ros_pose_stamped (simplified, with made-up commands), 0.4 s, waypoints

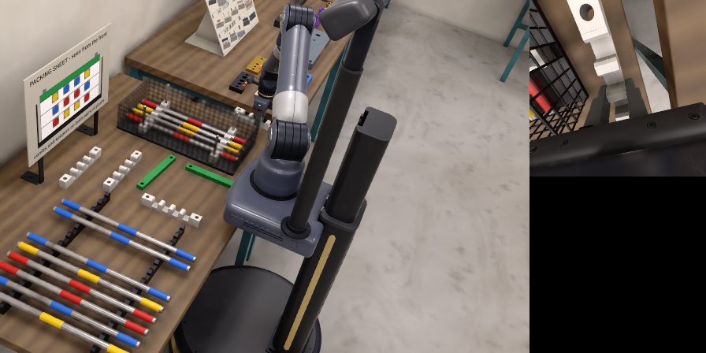R 256 -413 859, 1 0 -100, -4 -100 0, 24. Base. Camera -166 1386 2137, 14 -76 -64, -91 -35 21
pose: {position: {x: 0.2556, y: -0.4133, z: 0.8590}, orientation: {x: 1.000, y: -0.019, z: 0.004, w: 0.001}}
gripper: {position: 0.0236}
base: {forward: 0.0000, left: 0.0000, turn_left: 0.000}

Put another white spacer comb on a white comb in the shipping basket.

pose: {position: {x: 0.2682, y: -0.3994, z: 0.9844}, orientation: {x: 0.979, y: 0.205, z: 0.004, w: 0.000}}
gripper: {position: 0.0000}
base: {forward: 0.0000, left: 0.0001, turn_left: 0.000}
